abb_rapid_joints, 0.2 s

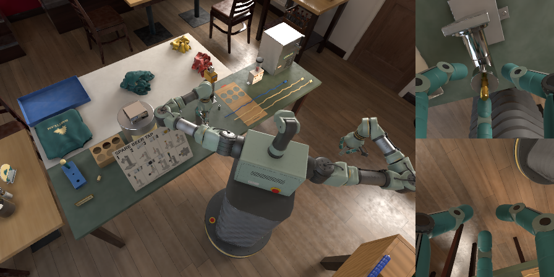R joints 90 85 -77 129 -125 125 91, 318 -408 266, 0 0 -100, 0 100 0, 31, tips 0 -24 147, 20 12 147, -20 12 146. L joints 53 79 -52 120 124 -116 -126, 362 421 186, 0 0 -100, 92 -39 0, 45, tips 0 30 147, 26 -16 147, -27 -16 147. Torso joints 399. Base. Camera -533 151 1385, 52 14 -85, 30 -95 3
T_ROB_R: MoveAbsJ [89.8,85.2,-76.7,128.9,-125.4,124.7,90.9], vmax, fine, tool0;
T_ROB_R: g_MoveTo 30.7;
T_ROB_R: Set_thumb [0.0,-23.7,146.7];
T_ROB_R: Set_index [20.1,11.6,146.6];
T_ROB_R: Set_middle [-20.0,11.7,146.4];
T_ROB_L: MoveAbsJ [53.0,79.5,-51.7,120.5,124.0,-115.8,-125.8], vmax, fine, tool0;
T_ROB_L: g_MoveTo 45.4;
T_ROB_L: Set_thumb [0.0,30.2,146.8];
T_ROB_L: Set_index [26.3,-15.8,146.8];
T_ROB_L: Set_middle [-26.7,-16.0,146.6];
Set_torso [398.9];
Set_base [0.0,0.0,0.0];

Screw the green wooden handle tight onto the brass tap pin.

T_ROB_R: g_MoveTo 30.6;
T_ROB_R: Set_thumb [0.0,-23.0,146.4];
T_ROB_R: Set_index [20.6,11.3,146.4];
T_ROB_R: Set_middle [-20.6,12.2,146.5];
T_ROB_L: MoveAbsJ [59.6,79.7,-51.7,120.8,132.8,-123.6,-119.3], vmax, fine, tool0;
T_ROB_L: g_MoveTo 44.9;
T_ROB_L: Set_index [26.3,-15.5,146.7];
T_ROB_L: Set_middle [-27.0,-16.0,146.8];
